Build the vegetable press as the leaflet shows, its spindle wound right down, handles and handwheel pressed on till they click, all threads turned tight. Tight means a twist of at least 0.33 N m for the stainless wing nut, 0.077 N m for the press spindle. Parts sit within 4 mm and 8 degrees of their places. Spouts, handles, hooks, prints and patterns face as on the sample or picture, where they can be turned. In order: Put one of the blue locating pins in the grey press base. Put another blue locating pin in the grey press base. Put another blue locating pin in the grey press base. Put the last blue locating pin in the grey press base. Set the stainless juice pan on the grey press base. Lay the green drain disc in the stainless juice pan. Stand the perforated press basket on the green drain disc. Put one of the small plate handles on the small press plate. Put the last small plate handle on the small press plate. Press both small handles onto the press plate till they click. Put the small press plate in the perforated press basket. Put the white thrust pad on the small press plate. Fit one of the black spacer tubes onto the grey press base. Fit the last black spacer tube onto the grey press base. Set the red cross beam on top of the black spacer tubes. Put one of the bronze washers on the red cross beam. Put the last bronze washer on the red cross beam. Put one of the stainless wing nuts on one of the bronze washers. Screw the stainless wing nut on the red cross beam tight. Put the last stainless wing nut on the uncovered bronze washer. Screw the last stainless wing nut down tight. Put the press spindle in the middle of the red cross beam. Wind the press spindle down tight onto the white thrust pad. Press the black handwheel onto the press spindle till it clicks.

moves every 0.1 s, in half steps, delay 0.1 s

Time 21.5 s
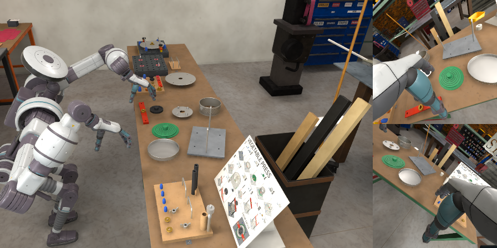C533 R418717540501600500595499531119t521486652i530630654m506630655e329738475 L438722665500600500405500470119t522514652i530370654m506370654e370686763

hold
R500496500 L500494500e506512498
R500484500e512500504 L500482500e514526495
R498470501e522494507 L500470500e516530491
R500458500e522482507 L500458500e516518488
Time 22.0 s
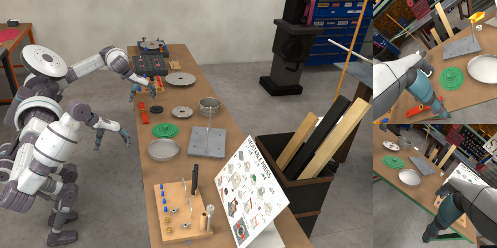C533 R417714540501600500595499531119t521486652i530630654m506630655e330737475 L438719665500600500405500470119t522514652i530370654m506370654e372689763

R500448500500500500500e521468505 L498448501e514510485
R497438500e522460504 L497438500502500499500e513500481
R497446500e518462504 L499446498e510496483
R500452500e512464504 L500454500e507490485
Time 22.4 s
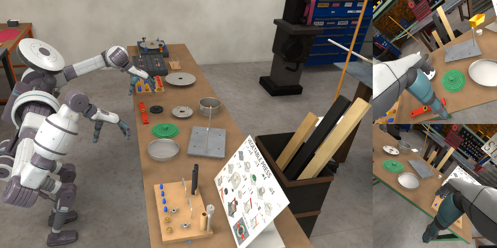C533 R417703540501600500595499531119t521486652i530630654m506630655e335731476 L438707665500600500405500470119t522514652i530370654m506370654e375691760

R503452500e511462502 L502454499e505486487
R500454500e508462501 L500456500e504484488
R500458500e507464503 L500458500e504486488
R500458500e508464504 L500458500e504488488
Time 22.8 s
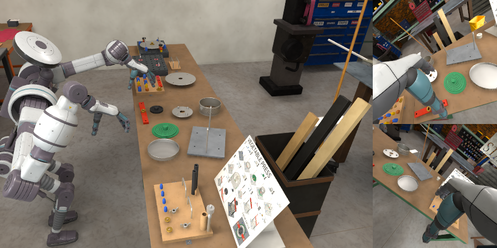C533 R417693540501600500595499531119t521486652i530630654m506630655e338723477 L438698665500600500405500470119t522514652i530370654m506370654e376688757

R501456502e510464503 L500456500e504490485
R501460502e511468505 L502462499e504498482
R501470502e506476505 L503474500e503504483
R502486499e506490505 Le500510486
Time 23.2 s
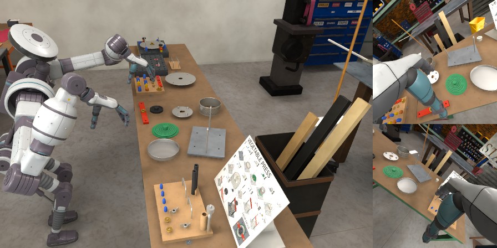C533 R417684540501600500595499531119t521486652i530630654m506630655e340716478 L438689665500600500405500470119t522514652i530370654m506370654e377686754

Re503502505 L500502500
hold
R500498500500500500500 L500498500500500500500
hold
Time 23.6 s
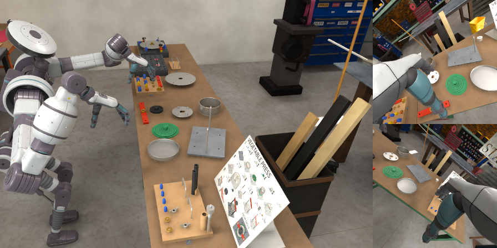C533 R418684540501600500595499531119t521486652i530630654m506630655e340715479 L439689665500600500405500470119t522514652i530370654m506370654e377688752

hold
B504498500
B513491500
B523484499
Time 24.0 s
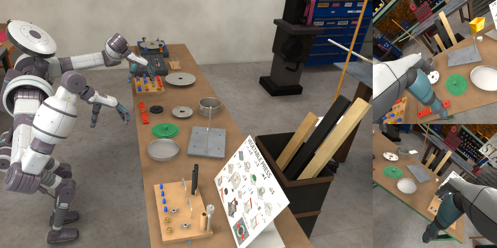C533 R418683540501600500595499531119t521486652i530630654m506630655e341715479 L439688665500600500405500470119t522514652i530370654m506370654e378688752

R512506496 B528481499
B523485499
hold
hold
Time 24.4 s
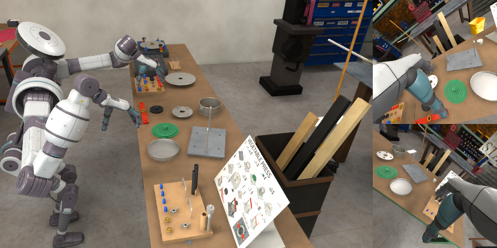C533 R432685535500600500595500530119t521486652i530630654m506630655e352715475 L453690660499600501405499470119t522514652i530370654m506370654e389688749

L476486507499500498500
hold
hold
hold
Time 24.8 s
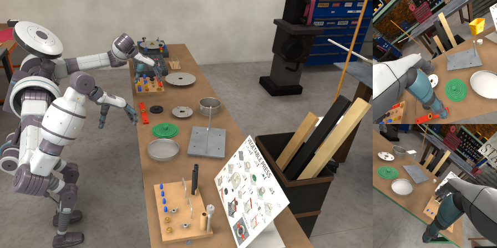C533 R428683537501600500595499530119t521486652i530630654m506630655e352715475 L449688662500600500405500470119t522514652i530370654m506370654e389688748

hold
hold
hold
hold
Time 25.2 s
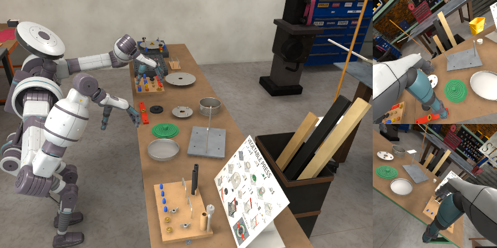C533 R429683536501600500595499530119t521486652i530630654m506630655e352715475 L451689661499600500405499470119t522514652i530370654m506370654e390688748

hold
Re492496496
Re485488493
Re481484491
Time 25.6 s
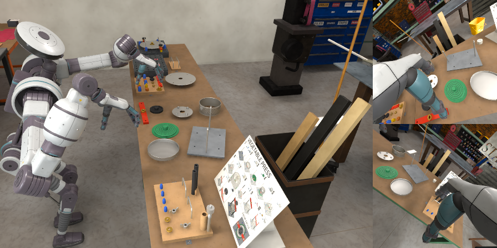C533 R430684536501600500595499530119t521486652i530630654m506630655e351714475 L451689661499600500405499470119t522514652i530370654m506370654e390688748

Re481486491
Re485486493
Re483484493
Re483484493
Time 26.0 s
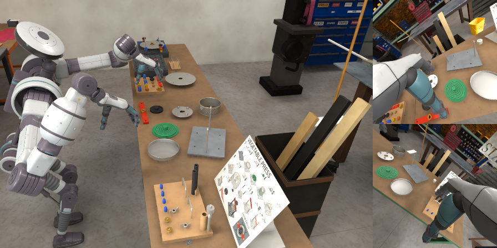C533 R429683536501600500595499531119t521486652i530630654m506630655e348711473 L450689661499600500405500470119t522514652i530370654m506370654e390688748

Re483484493
Re483488493
Re484482494
hold
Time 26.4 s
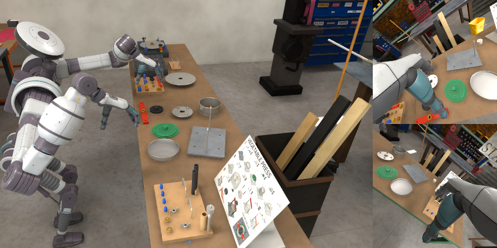C533 R429683536501600500595499531119t521486652i530630654m506630655e344708472 L450689661499600500405500470119t522514652i530370654m506370654e390688748

Re487488495
Re484484494
Re484484494
Re488484496
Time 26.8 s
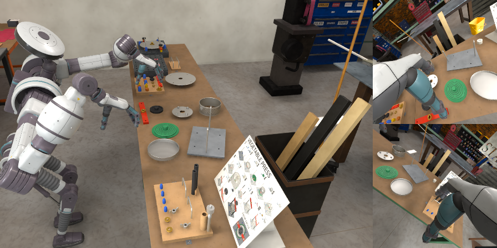C533 R429684536501600500595499531119t521486652i530630654m506630655e341705471 L451689661499600500405499470119t522514652i530370654m506370654e390688748

Re485484496
Re485484496
Re485484496
Re485486496
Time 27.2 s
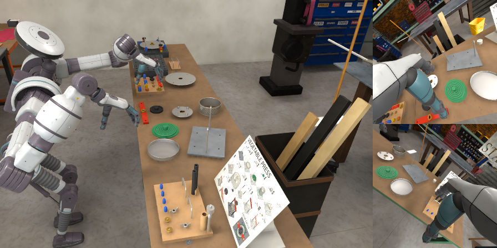C533 R429684536500600500595500531119t521486652i530630654m506630655e338701470 L450689661499600500405500470119t522514652i530370654m506370654e389688748

Re485484496
hold
R500500500e490494497
hold
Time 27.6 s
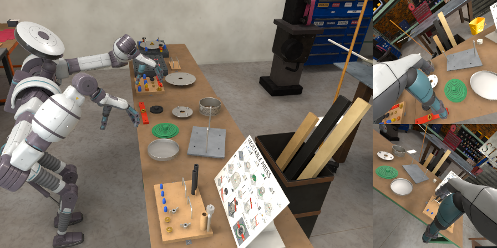C533 R429684536501600500595499531119t521486652i530630654m506630655e336698469 L450689661499600500405499470119t522514652i530370654m506370654e390688748

hold
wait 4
R503500500
R503502500
R503502500
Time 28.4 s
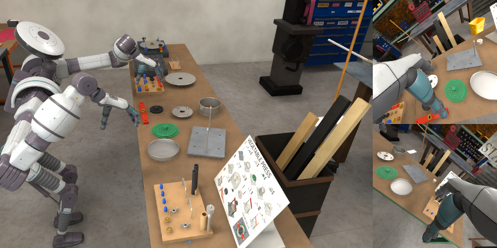C533 R430683536501600500595499531119t521486652i530630654m506630655e335698469 L450689661499600500405500470119t522514652i530370654m506370654e390688748

R503504500
R504504502503502500500e507504503
R505504504e506508501
R507504503e508510501
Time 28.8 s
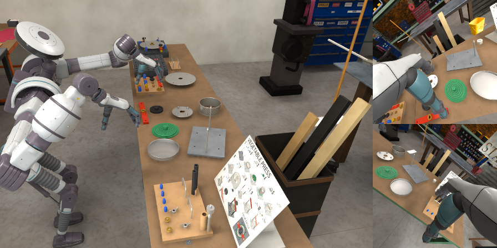C533 R430684536500600501595499530119t521486652i530630654m506630655e336698469 L450689661499600500405500470119t522514652i530370654m506370654e390688748

R507504503e508508501
R507504503501502502500e508504501
R508506504503502500500e507502503
R508508504e507504503
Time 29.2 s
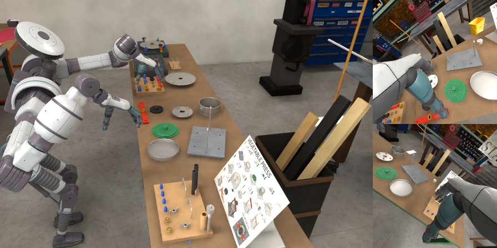C533 R432685537500600502596500529119t521486652i530630654m506630655e338699469 L450689661499600500405500470119t522514652i530370654m506370654e390688748

R509506506503500500500e508508501
R509506506e515508504
R512506506501502502500e514506502
R512508506501502502500e511506502
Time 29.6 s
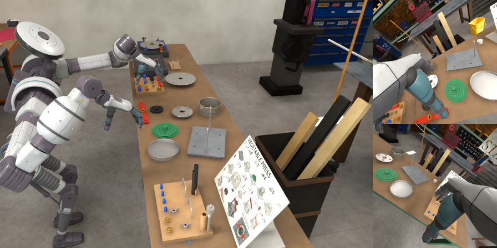C533 R433686538499600504596499529119t521486652i530630654m506630655e339701470 L450689661499600500405500470119t522514652i530370654m506370654e390688748

R510506507503502500500e512508504
R510506507503502500500e512508504
R513508508503502500500e512506504
R514508510e515506504
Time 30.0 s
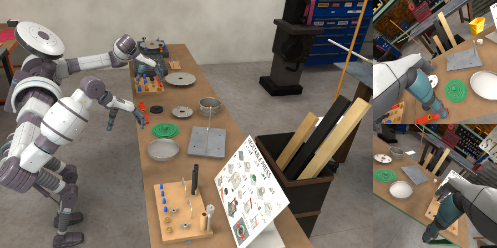C533 R435688540499600505596500527119t521486652i530630654m506630655e342702470 L450689661499600500405500470119t522514652i530370654m506370654e390688748

R514508510501502502500e514506502
R514508510e514506502
R514506510503502500500e515508504
R513506511503502500500e515508504
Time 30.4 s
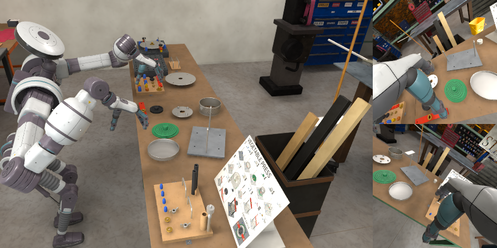C533 R438689542498600506596501526119t521486652i530630654m506630655e345703471 L450689661499600500405500470119t522514652i530370654m506370654e390688748

R515506511e518506504
R516506513501502502500e518502504
R516506513e518504504
R516506513501502502500e518502504
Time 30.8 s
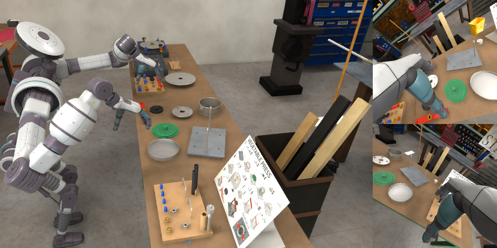C533 R441691544497600508597501525119t521486652i530630654m506630655e349704472 L450689661499600500405500470119t522514652i530370654m506370654e390688748

R516508513e518504504
R516504513502504499500e516500506
R516506513e516502506
R516504513500502500500e519500506
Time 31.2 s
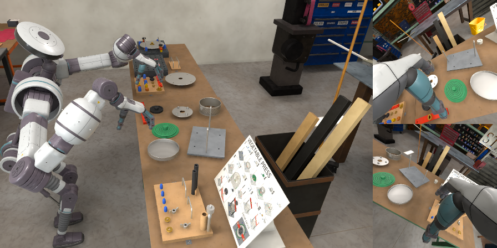C533 R445692547496600509597502523119t521486652i530630654m506630655e353704473 L450689661499600500405499470119t522514652i530370654m506370654e390688748

R516506513501502502500e519498506
R516502513500504500500e519496506
R516506513e515498504
R515504511500504500500e516494506
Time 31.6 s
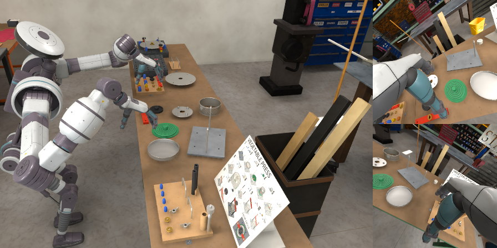C533 R448693550496600509598502521119t521486652i530630654m506630655e357704475 L450689661499600500405500470119t522514652i530370654m506370654e390688748

R515502511e520496508
R517502510498504501500e518498504
R517502510497504500500e519492506
R517502510497504500500e515492504
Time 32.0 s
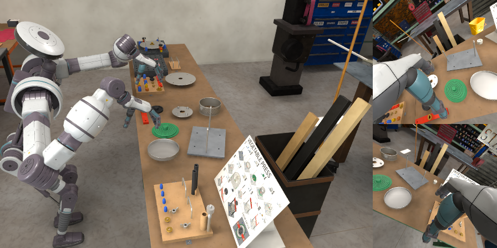C533 R452694552496600509598503519119t521486652i530630654m506630655e360703476 L450689661499600500405500470119t522514652i530370654m506370654e390688748

R517502510500504500500e512492504
R516500508500506500500e512492504
R515500507497506500500e516492506
R515500507497504500500e516494506
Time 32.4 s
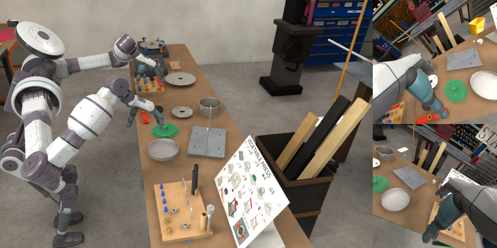C533 R455694554496600508599503515119t521486652i530630654m506630655e363700477 L450689661500600500405500470119t522514652i530370654m506370654e390688748

R516500506497504500500e512492504
R515500504499506498500e510492503
R514500502499506498500e511490505
R514500502497506500500e508492501
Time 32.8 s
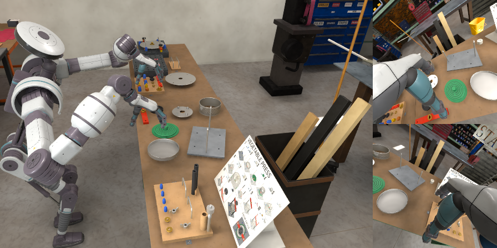C533 R458694556496600506599503512119t521486652i530630654m506630655e366698478 L451689661499600500405500470119t522514652i530370654m506370654e390688748

R514498500497506500500e510488503
R514500500497508500500
R513498498496508498500e506490501
R513500498496508498500e502484499
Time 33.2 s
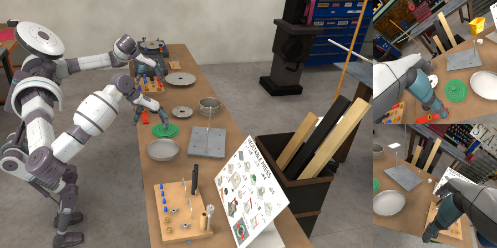C533 R461694556497600504600503507119t521486652i530630654m506630655e368695478 L450689661499600500405500470119t522514652i530370654m506370654e390688748

R512500496497506500500e502486499
R513498494499506498500e499486498
R511498492499508498500e499486498
R510498490496508498500e499484498
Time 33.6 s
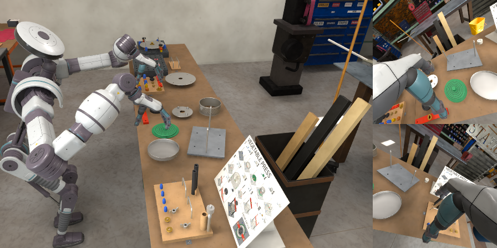C533 R464694555498600503600502502119t521486652i530630654m506630655e369693479 L450689661499600500405500470119t522514652i530370654m506370654e390688748

R510500490496508498500e499488498
R510500490497508500500e502488499
R510500490497508500500e502486499
R511500487498508497500
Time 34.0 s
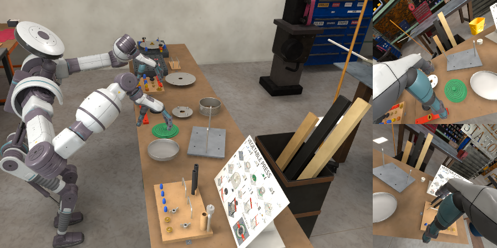C533 R466694553499600501600502496119t521486652i530630654m506630655e369690479 L450689661499600500405500470119t522514652i530370654m506370654e390688748

R510500486498508497500
R507502485499508498500e498490497
R508500484497508500500e498490497
R508498484499508498500e498488497
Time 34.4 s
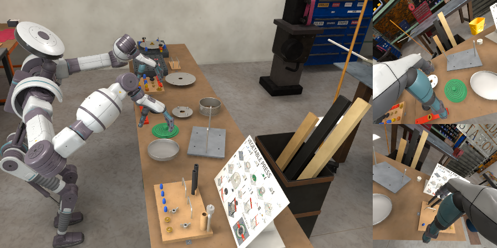C533 R468694550500600499599500490119t521486652i530630654m506630655e369688478 L450689661499600500405500470119t522514652i530370654m506370654e390688748

R507502485499508498500e498492497
R506502484499508498500e495494496
R506502484497508500500e498494497
R506500484499508498500e498494497
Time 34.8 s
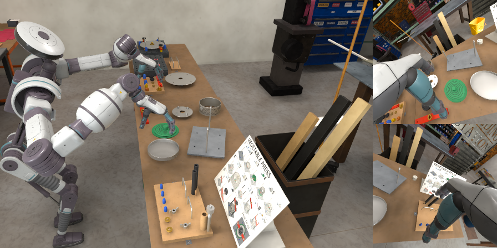C533 R470694547501600498599499484119t521486652i530630654m506630655e368686478 L450689661499600500405499470119t522514652i530370654m506370654e390688748

R506502484499508498500e495494496
R506502484499508498500e493494497
R506502484499508498500e493492497 Le500496503
R506504484499508498500
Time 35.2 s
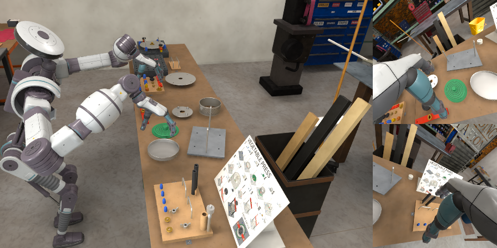C533 R471694543501600497598498478119t521486652i530630654m506630655e367685478 L450689661499600500405500470119t522514652i530370654m506370654e389687748

R504502482499506498500
R503500483499506498500
R502504486499506498500
R502504486499506498500
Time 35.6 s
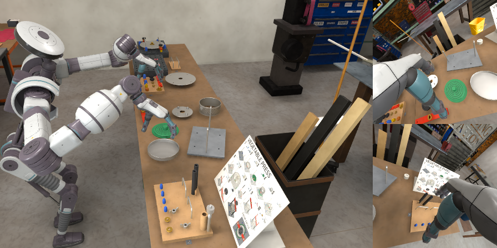C533 R473695540502600497596497473119t521486652i530630654m506630655e366684477 L450689661499600500405500470119t522514652i530370654m506370654e389687749

R504504485499506498500
R504504488499506498500
R504504488500506500500
R502502489500506500500
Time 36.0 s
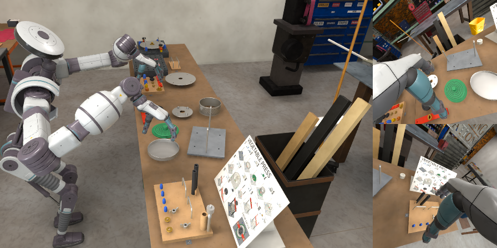C533 R473696537503600496595496469119t521486652i530630654m506630655e365684477 L450689661499600500405500470119t522514652i530370654m506370654e389687749

R502502489
R502502489499504498500
R502504489499504498500
R502504489500504500500
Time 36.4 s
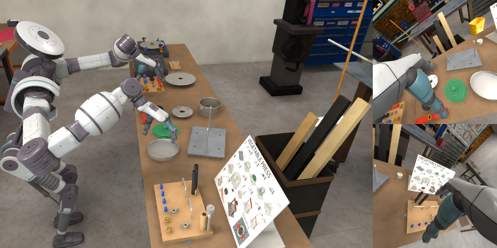C533 R474696534503600496594496466119t521486652i530630654m506630655e364684476 L450689661499600500405500470119t522514652i530370654m506370654e389687749

R500504490500504500500
R501502492500504500500
R501502492
R503502493500502500500
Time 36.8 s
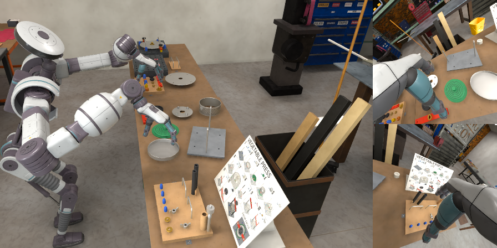C533 R474697532503600496593495463119t521486652i530630654m506630655e363684476 L450689661499600500405500470119t522514652i530370654m506370654e389687749

R501502494500504500500
R499502496
R499502496
R500502497
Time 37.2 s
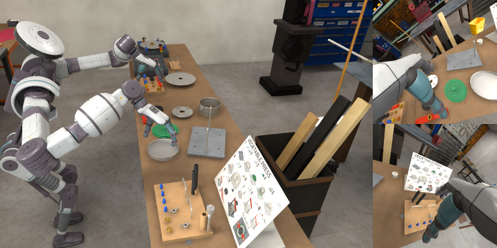C533 R474697531503600496592495461119t521486652i530630654m506630655e363684476 L450689661499600500405500470119t522514652i530370654m506370654e389687749

R500502497499502498500
hold
hold
hold
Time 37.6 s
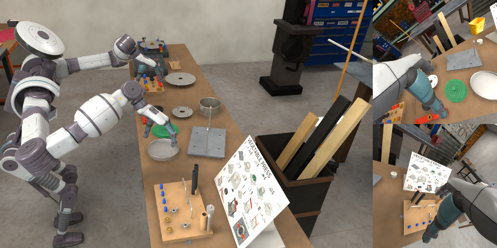C533 R475697530504600495592495460119t521486652i530630654m506630655e363684476 L450689661499600500405500470119t522514652i530370654m506370654e389687749

R500502500t500503501i500497501m500497500 L499498516t500497501i500503501m500503500e488484521
R500504500t500506501i500494501m500493500 L500496534t500494501i500506501m500507500e472462544
R500506500t500509501i500491501m500490500 L498506563t500491501i500509501m500510500e450450575
R498510501t500511501i500490500m500489500 L495522587t500490500i500510500m500511500e428442595
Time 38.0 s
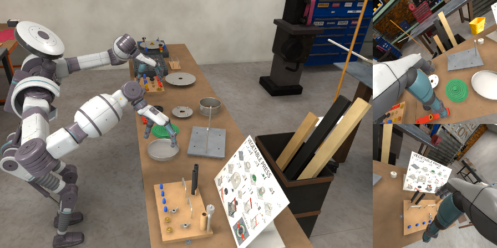C533 R475698530504600495592495460118t521489653i530627655m506627654e362684476 L451689664499600501405500470118t522511653i530373655m506373654e387684753

R498522501t500511500i500490500m500489500 L495538604t500489500i500510500m500511500e411452607
R500530503t500511500i500490500m500489500 L496540608t499489500i500510500m500511500e415482595
R500540500t500510500i500489500m500489500 L498548607t499489500i500511500m500511500e425522580
R502544499t500510500i500489500m500489500 L498550604t500489500i500511500m500511500e429536570
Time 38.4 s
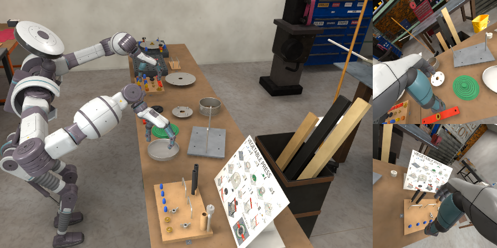C533 R474702530504600495592494460091t522503653i530613655m506614654e361684475 L449695684500600501405500470091t522498653i530387655m506386654e370675772

R500550497t500511500i500489500m500489500 L498550604t500489500i500511500m500511500e427540566
R500552500t500510500i500490500m500489500 L497550603t500489500i500510500m500511500e427538559
R498554501t500509500i500489500m500489500 L494550602t500490500i500511500m500511500e424536556
R497554500t500509500i500489500m500489500 L496552601499500498500t500491500i500511500m500511500e425546550
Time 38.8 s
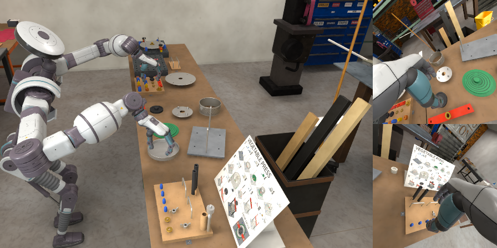C533 R475712530504600495592495460065t522515653i530600655m506600655e358683474 L448706706499600500405499470064t521485653i530400655m506400654e355683786

R497556500t500509500i500489500m500489500 L497556603t500491500i500511500m500511500
R500554500t500509500i500489500m500489500 L497554600t500491500i500511500m500511500
R500554500t500510500i500494500m500495500 L497556593t500491500i500511500m500512500
R499556498t500510500i500494500m500495500 L497558583t500490500i500506500m500507500
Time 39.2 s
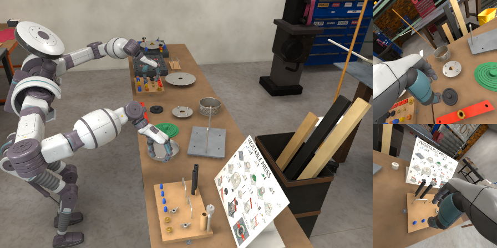C533 R474724530504600496592495460041t522525654i530586655m506586655e356683473 L447717727500600500405500470040t521474653i530414655m506414655e339692795

R500554500t500503499i500496499 L498548560t500490500i500506500m500505500
R500554500t501513496i500487497m500492498 L498536536t500498499i500504499
R499556498t500501500i500499500m500498500 L500520514t501488497i500513497m500507498
R500556497t500504500i500498500m500499500 Lt500499500i500502500m500502500
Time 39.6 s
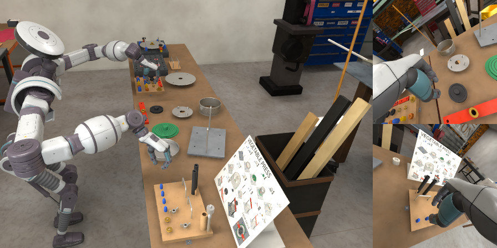C533 R474735531504600496592495460025t522535652i530578654m506581654e355683473 L446727740500600499405500470021t521463653i530422655m506422655e329697799

R500554497t501511498i500495499m500497499 Lt500498501
R500554500t500499501i500503501m500501501 Lt500501500i500498500m500499500
R500552500i500504501 Lt501488496i500507497m500504498
R498550501t499492502m500503501 Lt500499500i500499500m500499500
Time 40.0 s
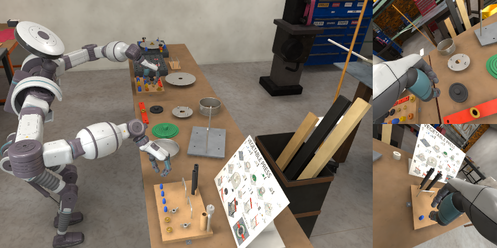C533 R474747530504600496592495460012t523544651i530574653m506577654e355684473 L446728741500600500405500470016t521461653i530425654m506424654e329697799

R500548500 Lt500502501
R500544500i500501500
R500536500 Lt500503501
R500526500
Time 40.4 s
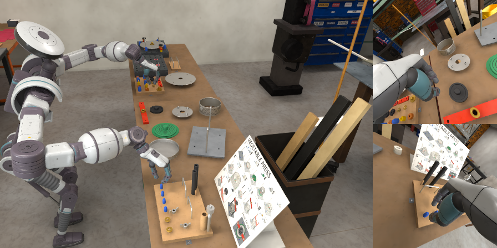C533 R474757530504600496592495460024t522536653i530580655m506580655e356685473 L446728741500600500405500470014t522459653i530425654m506424654e329697799

R500520500
R500518500
hold
R500504500
